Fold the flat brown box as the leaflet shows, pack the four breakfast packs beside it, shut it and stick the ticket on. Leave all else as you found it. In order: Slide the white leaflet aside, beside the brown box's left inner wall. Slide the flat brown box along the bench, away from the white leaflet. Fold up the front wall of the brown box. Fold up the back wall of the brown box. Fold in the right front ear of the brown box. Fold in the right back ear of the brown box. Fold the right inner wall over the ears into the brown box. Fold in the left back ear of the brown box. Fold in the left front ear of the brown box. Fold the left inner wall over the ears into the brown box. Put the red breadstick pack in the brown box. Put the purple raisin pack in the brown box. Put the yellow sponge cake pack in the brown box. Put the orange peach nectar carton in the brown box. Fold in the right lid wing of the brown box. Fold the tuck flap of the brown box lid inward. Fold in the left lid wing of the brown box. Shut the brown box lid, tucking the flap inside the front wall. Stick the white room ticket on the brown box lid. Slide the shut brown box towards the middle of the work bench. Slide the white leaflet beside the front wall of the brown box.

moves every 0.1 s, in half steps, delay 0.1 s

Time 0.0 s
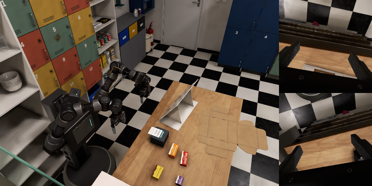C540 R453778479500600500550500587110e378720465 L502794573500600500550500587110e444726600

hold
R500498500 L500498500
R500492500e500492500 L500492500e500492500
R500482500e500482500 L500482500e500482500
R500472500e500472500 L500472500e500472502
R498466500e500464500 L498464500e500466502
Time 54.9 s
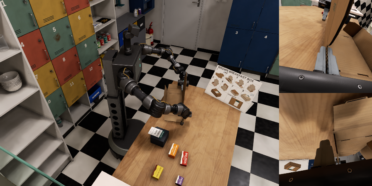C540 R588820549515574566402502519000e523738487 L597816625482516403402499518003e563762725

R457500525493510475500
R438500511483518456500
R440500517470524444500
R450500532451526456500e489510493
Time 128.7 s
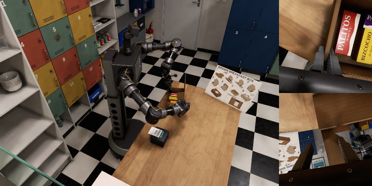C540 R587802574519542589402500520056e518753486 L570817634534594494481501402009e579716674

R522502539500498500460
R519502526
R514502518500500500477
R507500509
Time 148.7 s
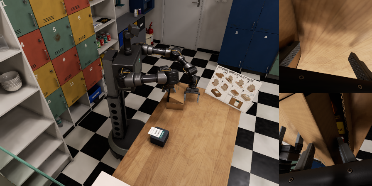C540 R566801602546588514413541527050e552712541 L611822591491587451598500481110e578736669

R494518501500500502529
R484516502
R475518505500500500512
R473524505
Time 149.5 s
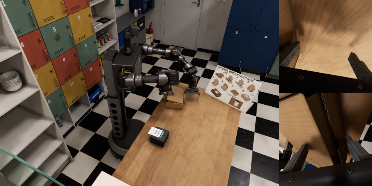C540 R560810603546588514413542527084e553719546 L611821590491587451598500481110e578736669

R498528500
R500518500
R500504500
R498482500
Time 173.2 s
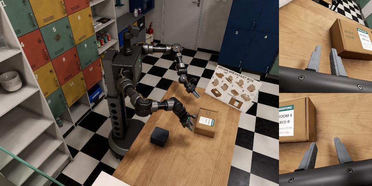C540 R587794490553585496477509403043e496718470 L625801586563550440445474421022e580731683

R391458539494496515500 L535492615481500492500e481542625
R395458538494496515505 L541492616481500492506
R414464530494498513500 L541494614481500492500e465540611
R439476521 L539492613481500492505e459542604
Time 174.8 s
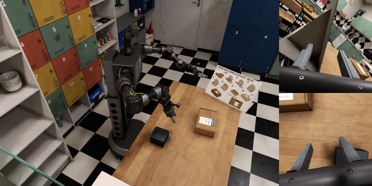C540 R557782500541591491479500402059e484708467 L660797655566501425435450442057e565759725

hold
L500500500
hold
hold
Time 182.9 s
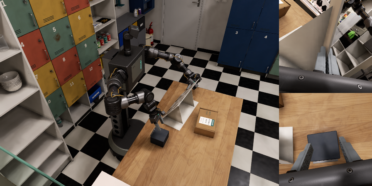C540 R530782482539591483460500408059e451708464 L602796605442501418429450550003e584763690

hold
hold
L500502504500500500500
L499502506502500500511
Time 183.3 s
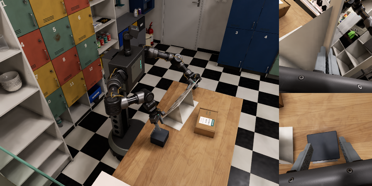C540 R530782481539591483460500408059e451708464 L601796605442501418429450550003e584763690

L497502506
L498502504500500500500
hold
L502500502500500500520
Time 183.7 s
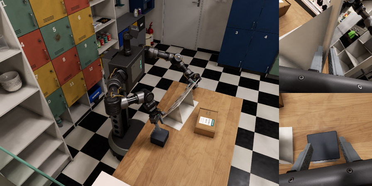C540 R529782481539591483460500408059e451708464 L601797606442502418429450549014e584763691

L510500513
L521500529500500500520
L536500553
L548498572500500500525
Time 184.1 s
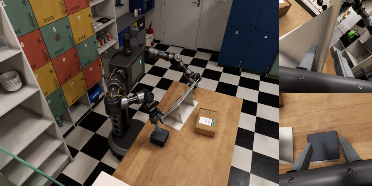C540 R529782481539591483460500408059e451708464 L603797608442502418429450549048e583764691

L543492582
L523480581500500500526
L490464581
L462448580500500500509
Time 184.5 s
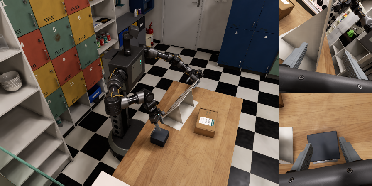C540 R530782481539591483460500408059e451708464 L611795624442502418429450549087e581767698

L443440576
L433440569500500500505
L441450553
L455462537
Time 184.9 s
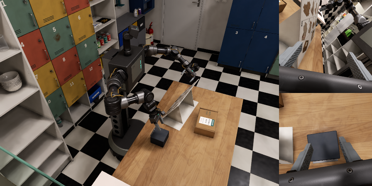C540 R529781482539591483460500408059e451708464 L599783641443503418428450548101e579748720

L474480519
hold
hold
hold
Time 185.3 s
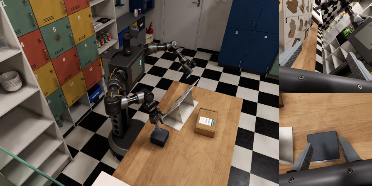C540 R529782481539591483460500408059e451708464 L595779644443502418429450549101e578743723

hold
hold
hold
hold
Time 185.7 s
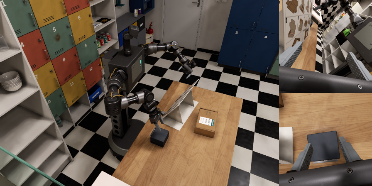C540 R529782481539591483460500408059e451708464 L595779644442502418429450549101e578743723

hold
hold
hold
hold
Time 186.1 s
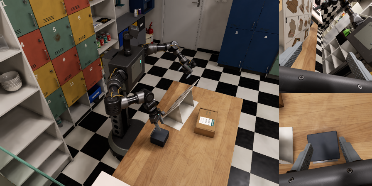C540 R529782481539591483460500408059e451708464 L595779644442502418429450549101e578743723

done
